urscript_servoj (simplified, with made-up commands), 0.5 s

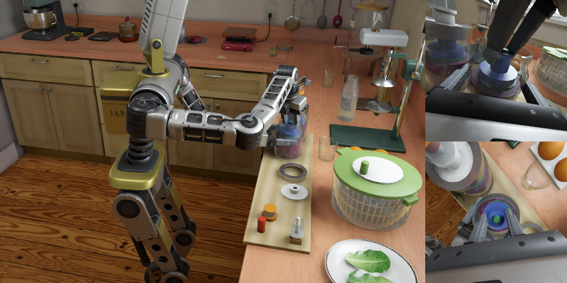R joints 84 4 -70 75 -106 89 14, 505 77 1056, 18 25 -95, 81 -59 0, 37. L joints 22 16 -55 114 -49 -76 -114, 504 76 1008, 99 14 -9, 14 -99 0, 100. Torso joints 446. Base. Camera 334 -1221 1703, -7 87 -49, 100 9 0
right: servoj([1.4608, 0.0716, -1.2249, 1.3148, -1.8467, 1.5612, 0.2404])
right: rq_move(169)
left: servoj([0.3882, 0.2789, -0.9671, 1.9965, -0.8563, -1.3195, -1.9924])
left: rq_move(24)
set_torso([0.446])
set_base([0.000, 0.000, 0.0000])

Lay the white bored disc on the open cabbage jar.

right: servoj([1.5064, 0.0611, -1.2007, 1.2947, -1.8162, 1.5984, 0.2370])
left: rq_move(47)
set_base([0.000, 0.000, 0.0001])
